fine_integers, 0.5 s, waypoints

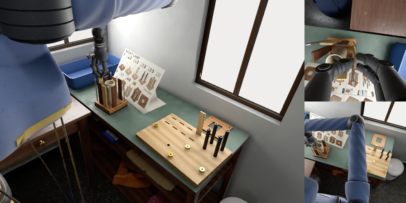R 663 239 975, 0 8 -100, 13 99 8, 0, tips 0 -12 176, 15 10 178, -15 11 177. Camera -178 -670 1611, 70 44 -56, 56 -83 5
66306,23933,97490,-2012,-31275,-1191,24,0,-1213,17577,1517,1004,17768,-1517,1118,17717

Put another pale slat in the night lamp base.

66351,24027,96633,-2001,-31277,-1185,0,0,578,16765,1517,-414,17181,-1517,-122,17177
